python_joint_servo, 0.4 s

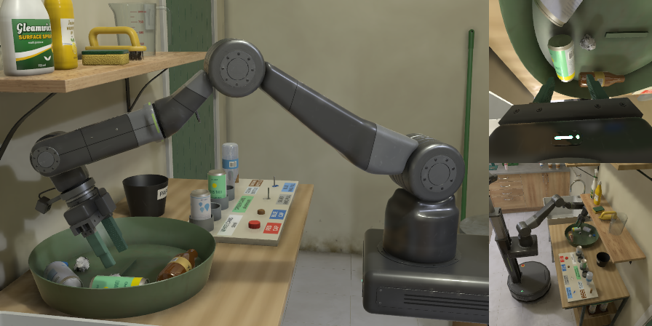R joints -21 68 38 6 99 17, 651 187 105, -43 -6 -90, 8 -100 3, 63. Torso joints 458. Base. Camera 189 1131 538, 20 -95 -24, -98 -21 -1
arm.servo_j([-0.373, 1.192, 0.664, 0.103, 1.723, 0.289])
arm.gripper.move(0.063)
torso.move(0.458)
base.move(0.000, 0.000, 0.000)

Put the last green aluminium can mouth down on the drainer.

arm.servo_j([-0.384, 1.250, 0.590, 0.122, 1.722, 0.296])
